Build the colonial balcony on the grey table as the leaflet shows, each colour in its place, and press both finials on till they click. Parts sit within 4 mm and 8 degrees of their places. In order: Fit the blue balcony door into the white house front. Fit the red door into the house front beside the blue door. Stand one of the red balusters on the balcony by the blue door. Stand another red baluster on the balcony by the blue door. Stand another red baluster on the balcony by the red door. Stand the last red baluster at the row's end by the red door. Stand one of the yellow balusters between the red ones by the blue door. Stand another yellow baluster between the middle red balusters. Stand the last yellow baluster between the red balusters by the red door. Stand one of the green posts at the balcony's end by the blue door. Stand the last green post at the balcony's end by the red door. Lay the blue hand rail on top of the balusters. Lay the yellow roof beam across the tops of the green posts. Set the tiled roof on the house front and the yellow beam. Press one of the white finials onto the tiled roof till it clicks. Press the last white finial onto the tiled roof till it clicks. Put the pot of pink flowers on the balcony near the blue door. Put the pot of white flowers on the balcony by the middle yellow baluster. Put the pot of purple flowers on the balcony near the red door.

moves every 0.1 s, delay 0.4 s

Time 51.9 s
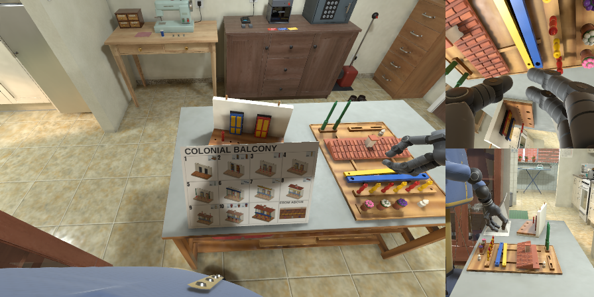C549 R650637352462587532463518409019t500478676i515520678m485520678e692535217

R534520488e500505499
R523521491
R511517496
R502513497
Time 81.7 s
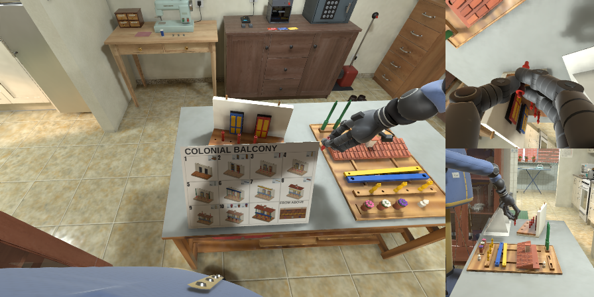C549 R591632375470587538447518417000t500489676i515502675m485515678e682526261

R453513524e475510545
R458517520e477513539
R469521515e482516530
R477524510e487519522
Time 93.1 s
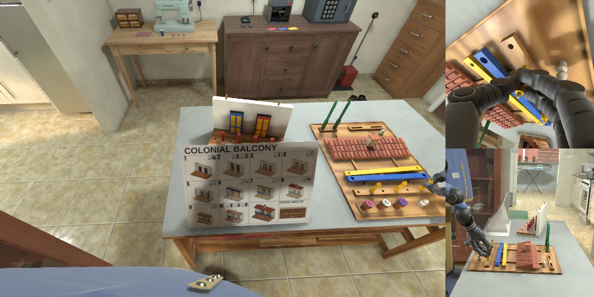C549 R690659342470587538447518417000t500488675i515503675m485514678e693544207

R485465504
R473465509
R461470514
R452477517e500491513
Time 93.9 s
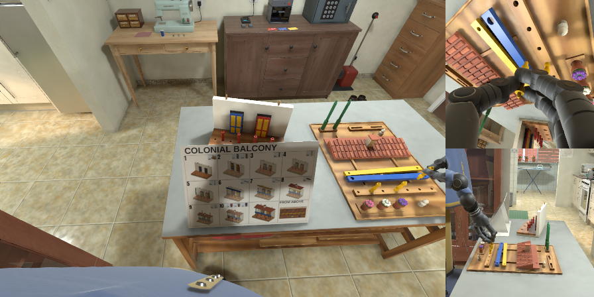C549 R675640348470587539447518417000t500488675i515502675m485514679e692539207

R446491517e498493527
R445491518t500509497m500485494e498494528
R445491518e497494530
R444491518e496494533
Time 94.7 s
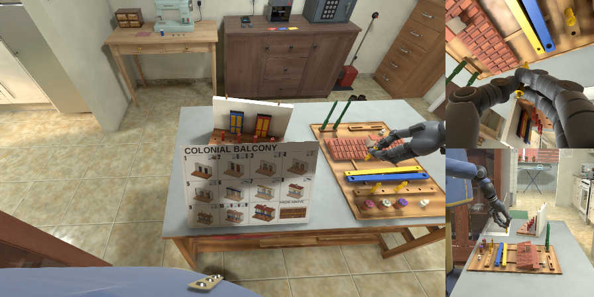C549 R629633363470587538447518417000t500488676i515502675m485514679e691532230

R444491517e487493542
R445491517e486493542
R445492517e484493543
R445492517e481494544
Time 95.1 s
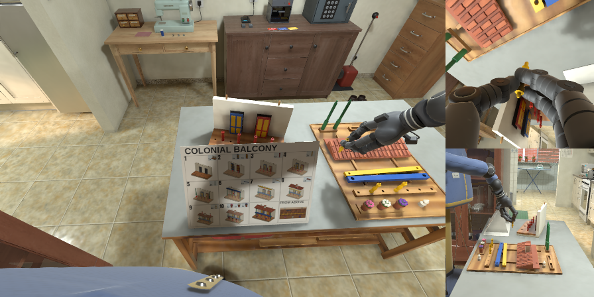C549 R606630371470587538447518417000t500488676i515502675m485514679e687527248

R444492518e479492544
R445492518e477493544
R445491518e476495543
R445491517e473494543
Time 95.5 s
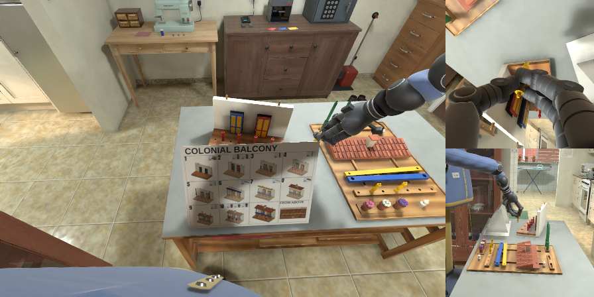C549 R583627378470587538447518417000t500488676i515502675m485514679e679523267

R445492517e471495542
R445492518e469495541
R444494518e466495541
R444497517e464497540
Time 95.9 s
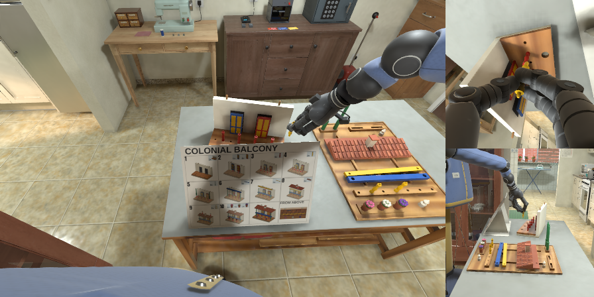C549 R560624386470587538447518417000t500488676i515502675m485514679e667519287

R444501517e462502540
R446508517e463506538
R450517516e465515536
R458530513501500501500e469524532
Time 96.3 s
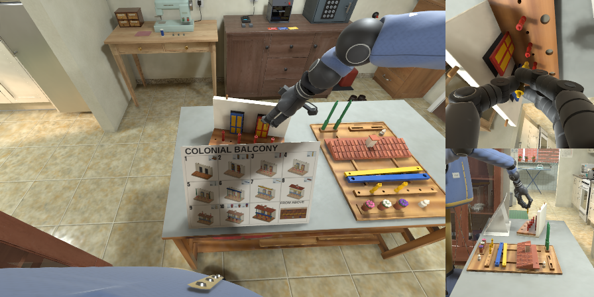C549 R537622394470587538447518417000t500488676i515502675m485514679e651516305

R470541510e477529525
R480544505
R487540503t500508496m500484493
R492532502
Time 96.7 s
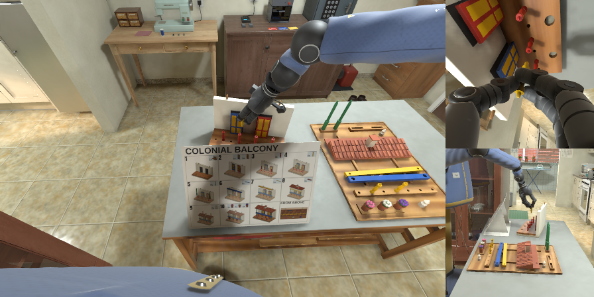C549 R517630401470587538447518417000t500488676i515502675m485514679e636521321

R496522501
R498512499
R499505498
hold
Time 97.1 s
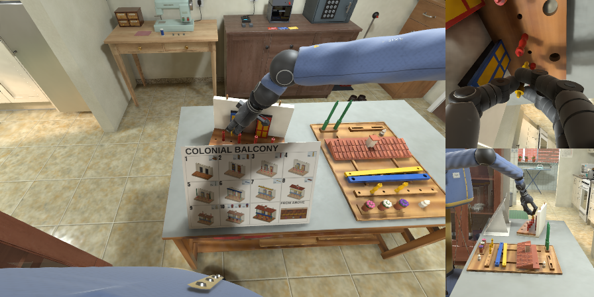C549 R511646402469587538447518417000t500488675i515502675m485514678e630532328

hold
hold
R499501500
R499504500
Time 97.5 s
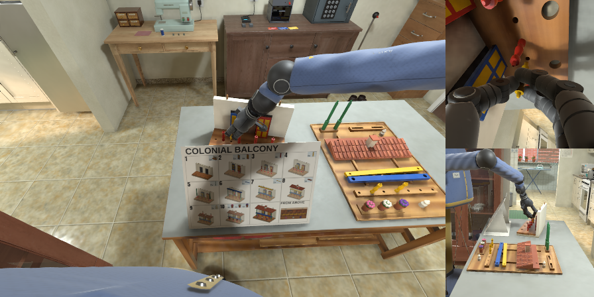C549 R510650402469587539447518417000t500488675i515502675m485513678e630535328

R499505500
R499505499
R499505499
R499505499
R498505500e501505500
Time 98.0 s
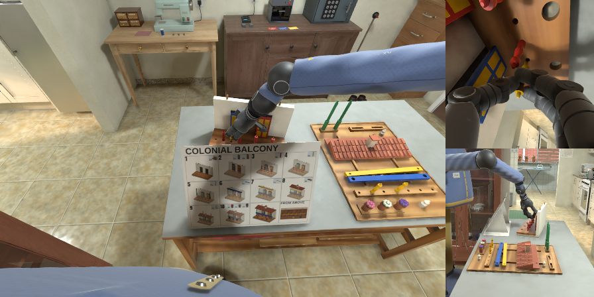C549 R510652403469587539447518417000t500488675i515502675m485513678e630536328

R498505500e501505500
R499505499e501505500
R499505499e501506500
R499503500e502504499
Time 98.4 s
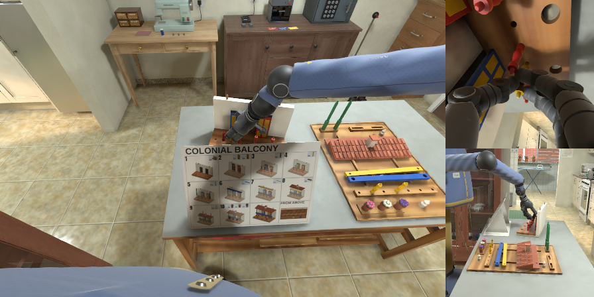C549 R510654403469587539447518417000t500488675i515502675m485513678e630538329

R499501500e500501500
hold
hold
hold
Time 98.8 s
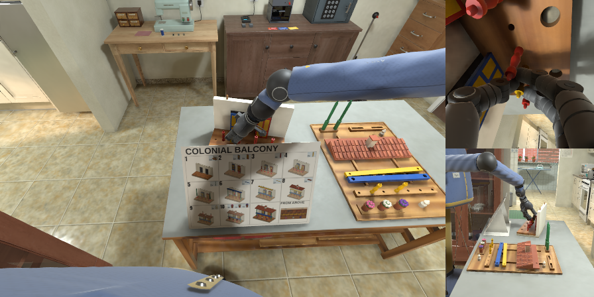C549 R510657403469587539447518417000t500488675i515502675m485513678e629540329

hold
hold
hold
R498500499
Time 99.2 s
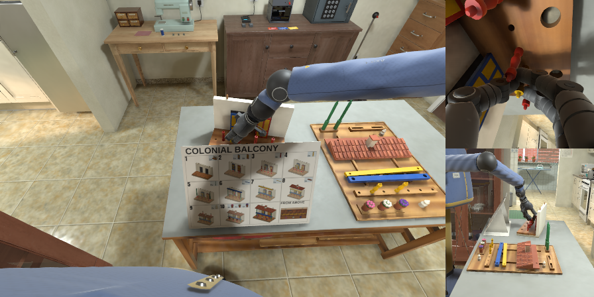C549 R510656403469587539447518417000t500488675i515502675m485513678e629539329

Rt500504499i500499500m500492497
Rt500500501i500499500m500499500
Rt500499500i500502500m500502500
R499500500t500498500i500503500m500503500
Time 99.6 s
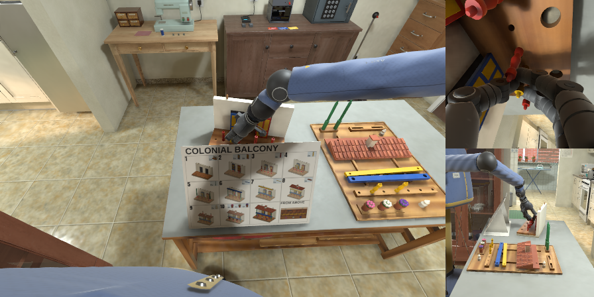C549 R510657403469587539447518417000t500488675i515502675m485513678e629539329

Rt500497499i500505500m500503499
Rt500493499i500512501m500506499
Rt500493500i500513502m500504500
Rt500496501i500511502
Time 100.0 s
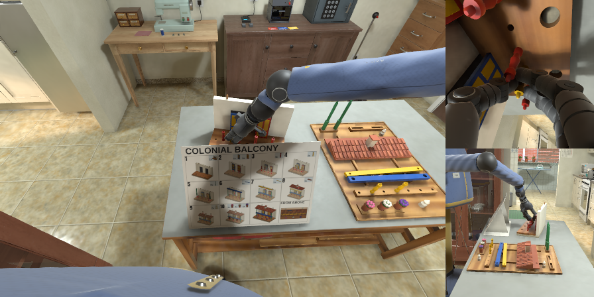C549 R510657403469587539447518417001t500486676i515503675m485516679e629539329

Ri500507502
hold
R499493499
R499482499
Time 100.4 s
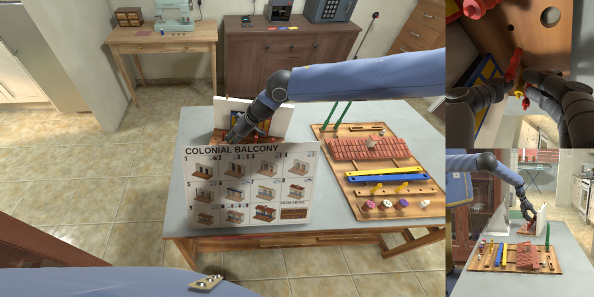C549 R510657403469587539447518417017t500479676i515516677m485520678e629539329

R503471498
R509467495500500500500
R521468491e521479482
R534472486e532481473
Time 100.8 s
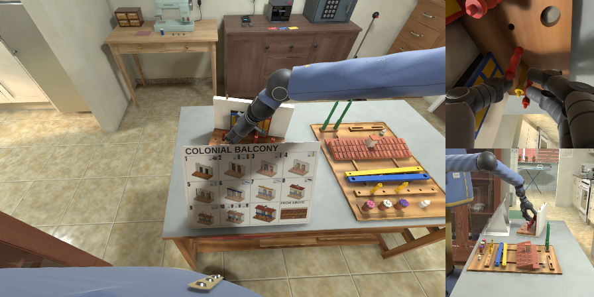C549 R510654402469587539447518417018t500479676i515519678m485521678e630537328

R543475482i500501500e539485466
R546477480e541488462
R547478480e539487460
R548480480e538490458
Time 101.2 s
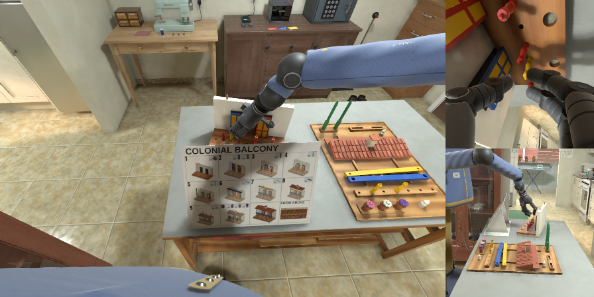C549 R519641399469587539447519417019t500479676i515519678m485521678e638528321

R548483480e538494456
R549487480e537496454
R550490480e535499453
R550492479e533502452
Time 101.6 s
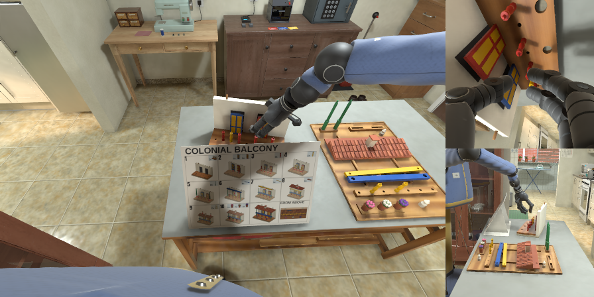C549 R539632391469586540447519417019t500479676i515520678m485521678e655522304

R551494479e530502451
R551496479
R551497479
R551500479e524508450
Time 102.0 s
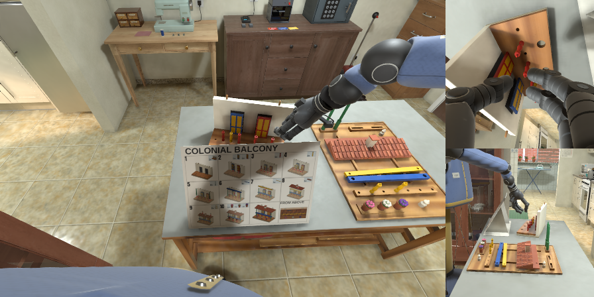C549 R561628383469586539447518417019t500479676i515520678m485521678e669522284

R551500478e521506449
R550500479
R550500479
R551500479499500499500e514510453
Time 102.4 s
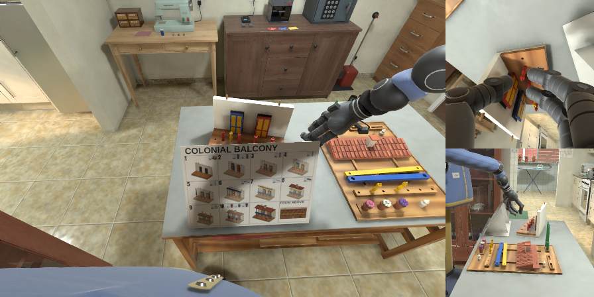C549 R583627374469586539447518417019t500479676i515520678m485521678e681524263

R552500479e512508453
R551500479e510509454
R550501479e508511456
R551502479e506511458
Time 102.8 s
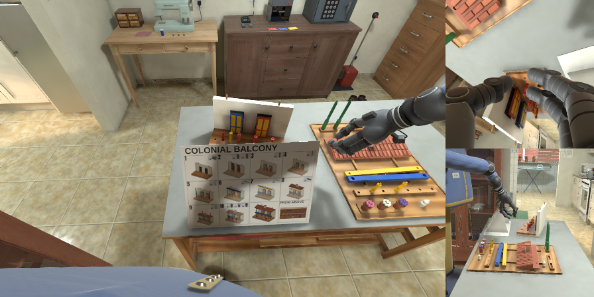C549 R605627365469587539447518417019t500479676i515520678m485521678e688527242

R550504479e504510462
R549506479
R549509480
R548514480
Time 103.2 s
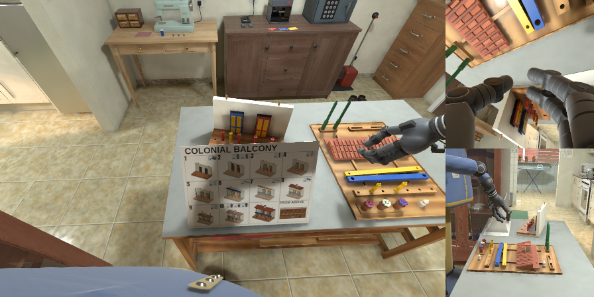C549 R627628357469587539447518417019t500479676i515520678m485521678e691531223

R545520481
R541527482e500511482
R533530485
R524527490
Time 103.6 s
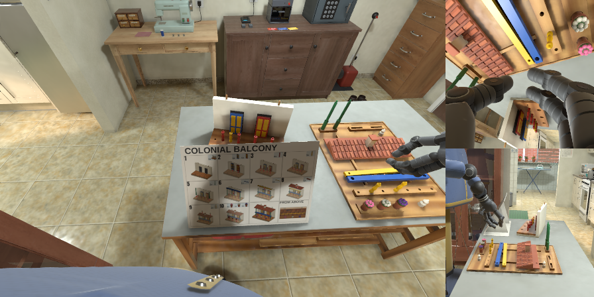C549 R649633348469587539447518417019t500479676i515520678m485521678e692537209

R515523493
R506518496
R501511498
hold
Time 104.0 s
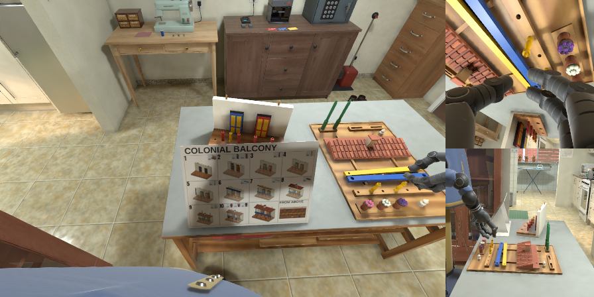C549 R663645342469587538447517417019t500479676i515520678m485521678e692541203

hold
R498498500
hold
hold
